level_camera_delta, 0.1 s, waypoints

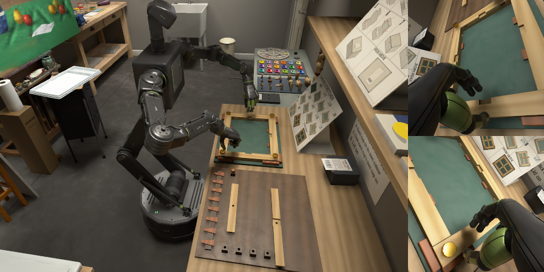R 100 840 995, 0 100 0, 92 0 39, 36, tips 15 21 124, 24 72 125, 7 72 125, -10 40 66, -22 39 59. L 237 837 1342, 0 100 1, -22 -1 98, 36, tips 16 -21 124, 24 -72 125, 6 -73 126, -10 -40 66, -21 -39 60. Base. Camera 926, -2 61 79, 100 3 0

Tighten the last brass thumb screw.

R549500492500501500500t500500500i500500500m500501500r500501499l500500500 L518500497500461500499t501499500i500500500m500500500r500500500l500500500 B500500500
